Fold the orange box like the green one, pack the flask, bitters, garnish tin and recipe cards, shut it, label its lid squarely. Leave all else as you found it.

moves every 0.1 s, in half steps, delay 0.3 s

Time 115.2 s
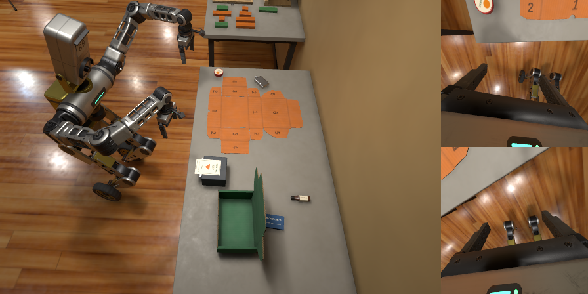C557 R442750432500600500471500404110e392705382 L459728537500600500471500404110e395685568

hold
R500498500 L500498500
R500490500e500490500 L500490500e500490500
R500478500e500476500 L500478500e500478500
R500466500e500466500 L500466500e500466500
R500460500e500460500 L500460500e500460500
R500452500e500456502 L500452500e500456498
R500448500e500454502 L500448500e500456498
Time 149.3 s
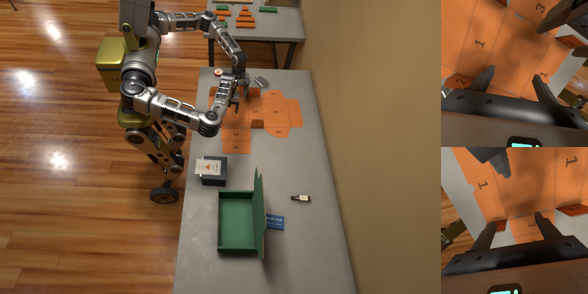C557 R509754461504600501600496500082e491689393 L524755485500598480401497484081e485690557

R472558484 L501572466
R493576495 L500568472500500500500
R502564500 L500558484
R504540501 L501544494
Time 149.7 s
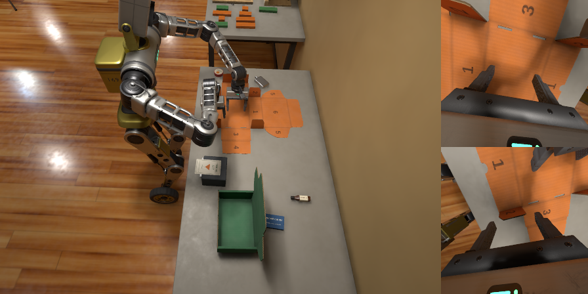C557 R495759454511599500599489500082e487692383 L524771474500598479400500501081e487699545

R512516500 L500532500
R520504499e504494503
R524490501e506484499
R522480501
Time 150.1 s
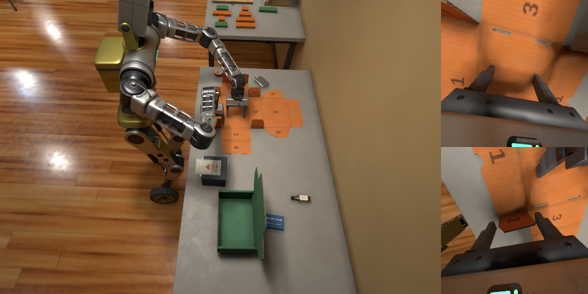C557 R495769454511599500599489500082e486696384 L524776472500598479400500501080e486702541

R530472500
R538470499
R547470498
R553472497
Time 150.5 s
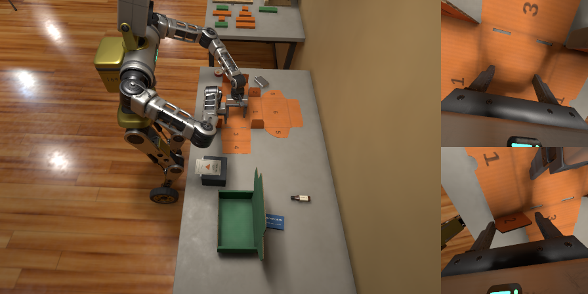C557 R499766454510600500600490500083e486694384 L524776472500598479400500501080e486703541

R561480498
R565488497
R565500497
R563510497
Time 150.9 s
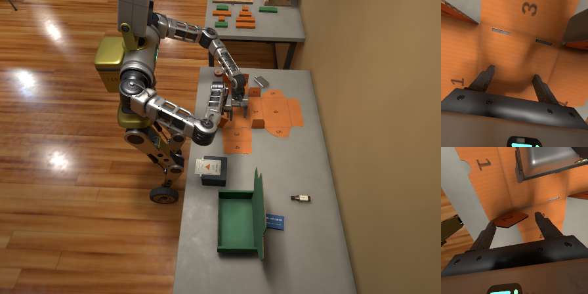C557 R507758454509600500600491500084e488690385 L525776472500598479400500500080e487703541

R561518496
R553524495 L495524503
R533522497 L493488509
L492442517e505464533
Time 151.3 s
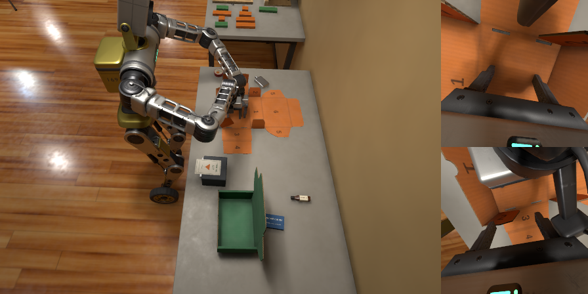C557 R518756454509600500600491500082e489689387 L525776472500598479400500500080e487703541

L495398520e508442544
L487394518
L456430514500500502500
L428474506499500504500
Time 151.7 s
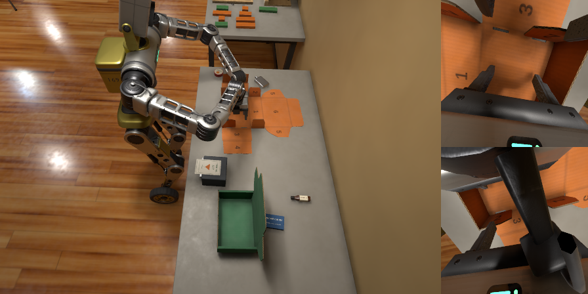C557 R523758454509600500600491499082e490689389 L523768474500598479400500501081e487700544

L440528496501500506500
L472570486
L501592480500500502500
L515594482e497542465
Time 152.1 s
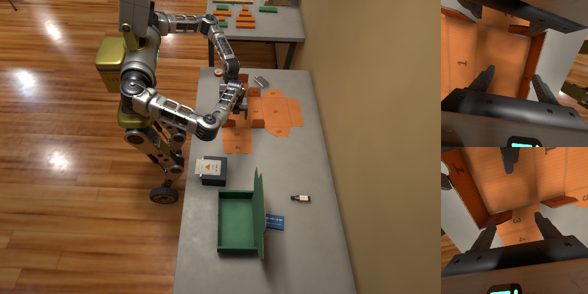C557 R523758454510600500600490500082e490689389 L513757477499598479400499501081e486692553

L516576486e498532467
L509554491e497522477
L505534497
hold
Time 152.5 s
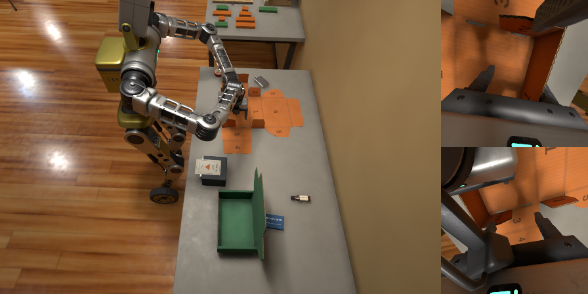C557 R524758454510600500600490499081e490689389 L513776473497598479400497501080e485702547

hold
hold
R521488497
R547466496500500502500
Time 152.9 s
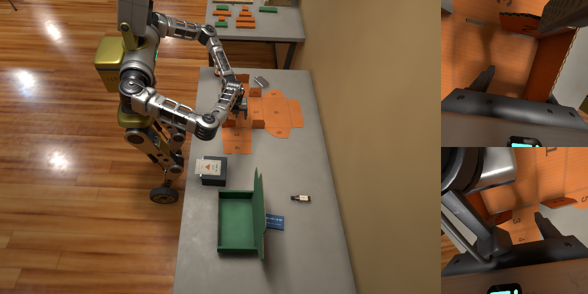C557 R523758454511599500599489500082e490689389 L514776472501598480400501500079e485702546

R577470499500500502500
R591492499499500504500
R599504498501500506500e518496561
R597510499
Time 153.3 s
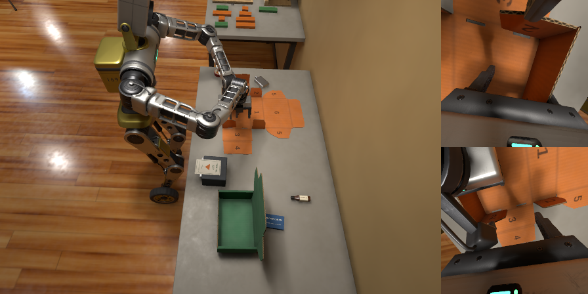C557 R529753453510600500600490500082e490688390 L514777472502598479400502500080e485702546

R577528499500500502500
R547552498500500502500
R522570499
R508578499
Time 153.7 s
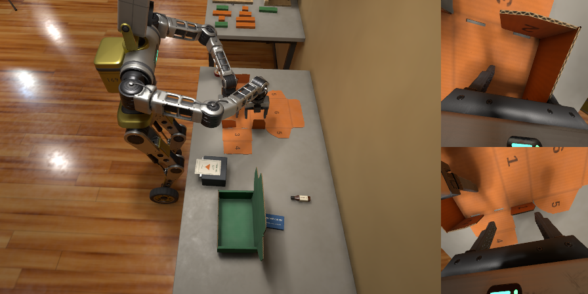C557 R549754453506600500600494499082e494687402 L514777472502598479400502500080e485702546

R502562500
R500538500
R492516501
R486504500
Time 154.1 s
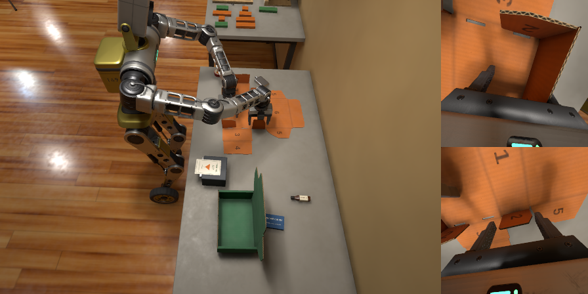C557 R552768453505600500600495499082e493694412 L514777472502598479400502500080e485702546

R482492499
R476484501
R470478500499500506500e500482470
R464476499499500508500e502478472
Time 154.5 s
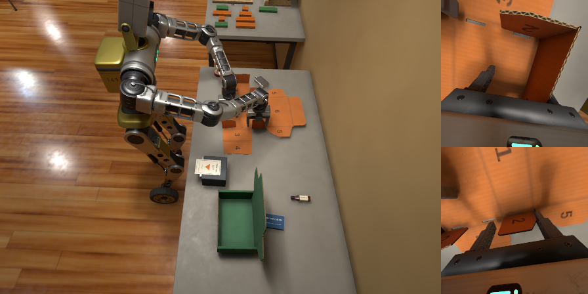C557 R551769453507600500600493499084e493695409 L514777472502598479400502500080e485702546

R454478500500500514500
R445480500499500518500
R441484500499498522500
R439492500499498524500
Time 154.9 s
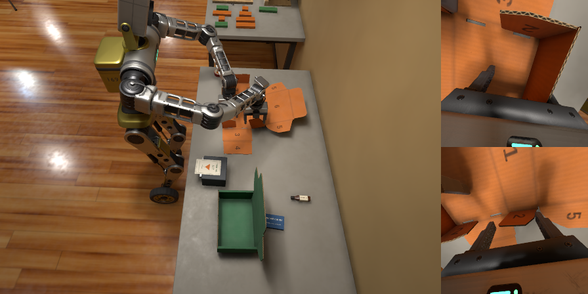C557 R546762453507600500600493499084e493692404 L514777472502598479400502499080e485702546

R437502499499500522500
R437510499499500518500
R444518498
R454520498
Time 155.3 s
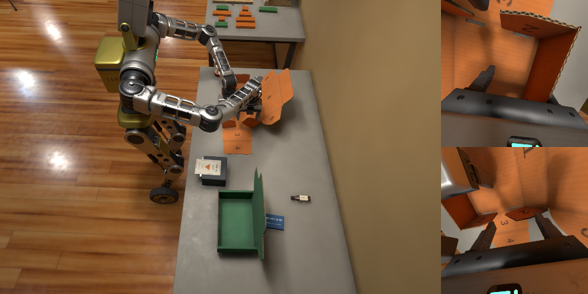C557 R534757453496600500600504499083e492690398 L514777472502598479400502499080e485702546

R472518498500500502500
R488514498501500496500e498496488
R496512499499500492500
R498512500499500492500
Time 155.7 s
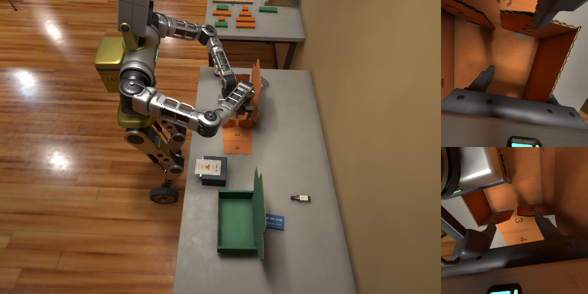C557 R525758453493600500600507499082e491691394 L514777472502598479400502499080e485702546

R498512498501500496500
R498514498500500500500
hold
hold
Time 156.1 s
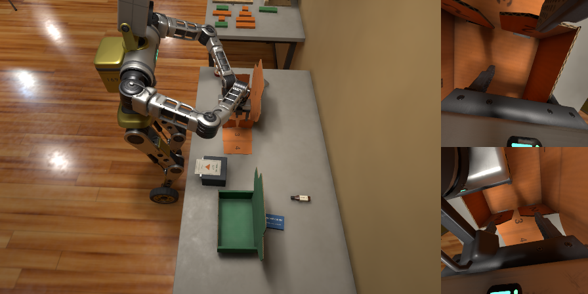C557 R524759453500600500600500499082e491690391 L514777472502598479400502500080e485702546

R498518498 L499484510
R498520498 L499440520
R499522496 L505400523
R497524495 L504392527499498504500
R497526495 L513412548505482505500e499446538
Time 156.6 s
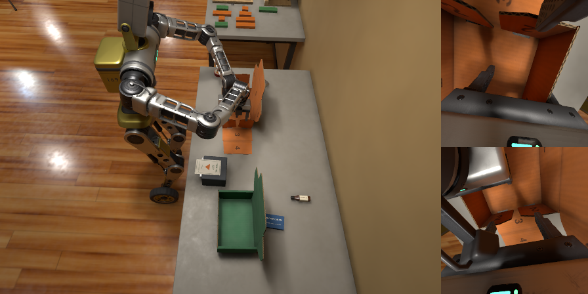C557 R524759453500600501600500499081e491690391 L514774474500598480400500500081e485700549

R495528495 L524434574511464506500e492450543
L530450591515452506500
L533458597516446504500
L535460600518446504500
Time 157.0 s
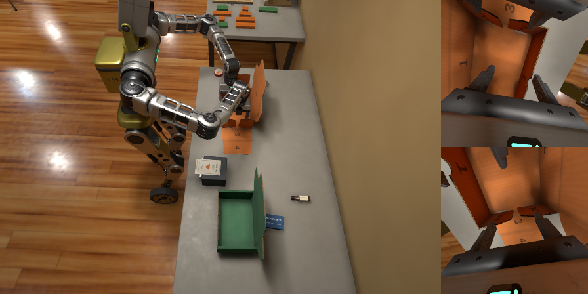C557 R524759454501600501600499499081e491690391 L515755480499598481400498495081e485691555

L532462601515444506500
L526474601507436509500
L518490600499428510500e463488551
L508510598486420514500e449502560
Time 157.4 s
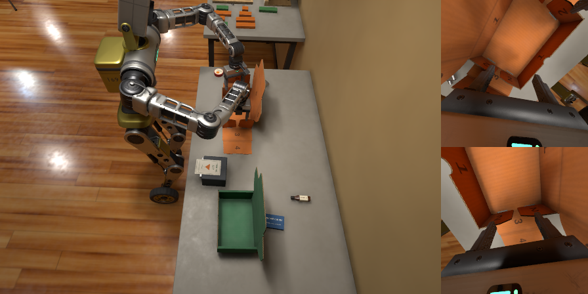C557 R524759454501600501600499499081e490690391 L522745500501600492409498458081e482684565

L505524598474412514500e439512564
L503532597469408516500
L505528592470414514500
L504518557481446507500
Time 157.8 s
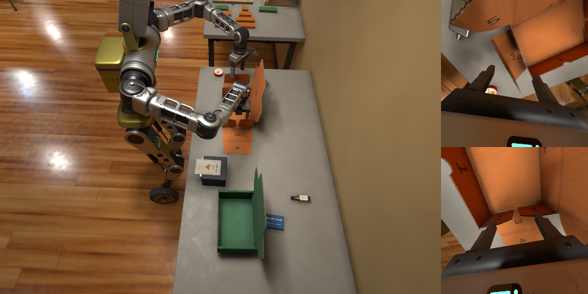C557 R524759454501600501600499499081e491690391 L525741522497599490444490418081e474682576

hold
L504502499
hold
hold
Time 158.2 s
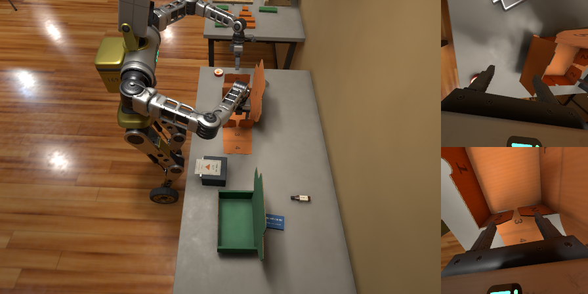C557 R524759454501600501600499500081e491690391 L526747540500595469500469405081e461685587

hold
hold
hold
L500500498
hold
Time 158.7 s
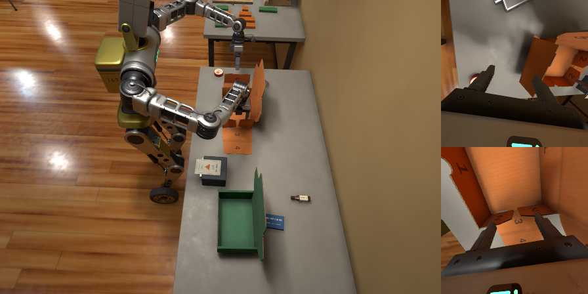C557 R524759454501600501600499500081e491690391 L526747540500595469499469405081e461685587

L502502498
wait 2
L504544499476500501472
L505582495453500502500
L503590490449500501500
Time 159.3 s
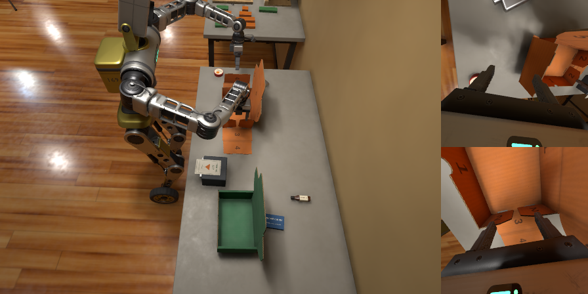C557 R524759454501600501600499500081e491690391 L526747540500595469499469405081e461685587

L505570477456500500500
L504534458468500500500
L502500444478500499500
L501482437486500500500e505502495
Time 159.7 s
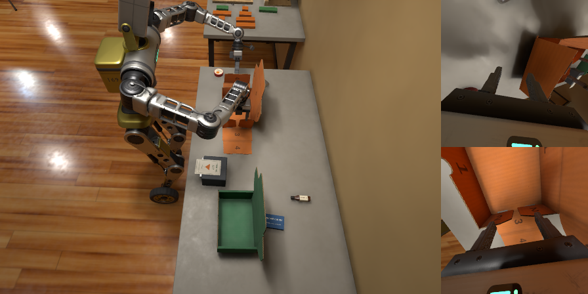C557 R524759454501600501600499500081e491690391 L526761538499582442499442418053e460694585

L501482436490500501500e509498493
L501488434
L501494436
L501500437506500501500
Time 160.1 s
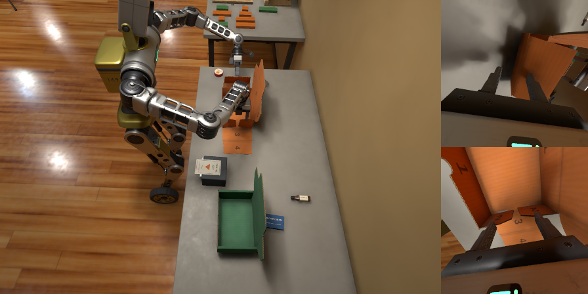C557 R524759454501600501600499500081e491690391 L526761526499572430499430428053e460699583

L502508442514500502500
L503514452524500501500
L503518466532500500500
L501524478540500500500
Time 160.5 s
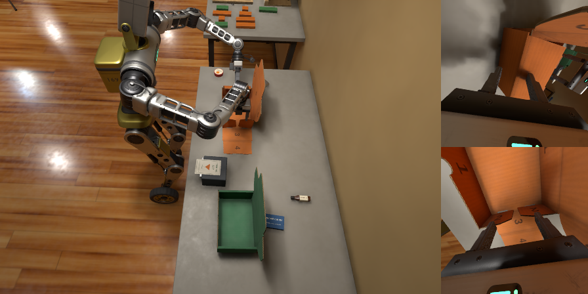C557 R524759454501600501600499500081e491690391 L526760511499574433499433426052e465699579

L502528488544500500500e541472469
L501532494544500500500e544476462
L503536496544500500497e543482455
L502538500544500500509
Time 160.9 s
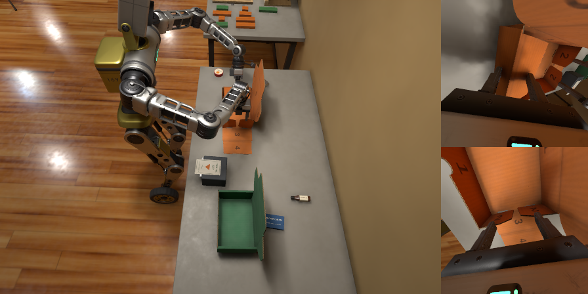C557 R524759454501600501600499500081e491690391 L526763506500588452499452412053e470696575

L501538504540500500500
L502540516534500501500
L502532531528500500500
L503520525516500500500
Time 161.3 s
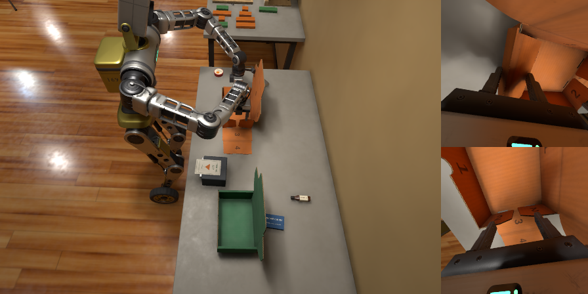C557 R524759454500600501600500500081e491690391 L526769505500599483498483401052e479692566

L503508510506500501500
hold
hold
L502502500500500500460
